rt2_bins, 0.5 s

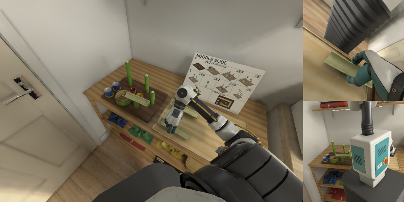R 297 -317 846, 0 0 -100, -50 87 0, 39, tips 15 17 124, 24 71 125, 6 71 125, -10 41 65, -21 39 59. Base. Head -29 47. Camera 76 -43 1451, 57 -32 -75, -48 -88 1

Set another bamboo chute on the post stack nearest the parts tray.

0 138 128 153 128 128 111 195 129 132 127 128 126 128 128 125 127 128 128 126 129 129 125 128 128 128 128 128
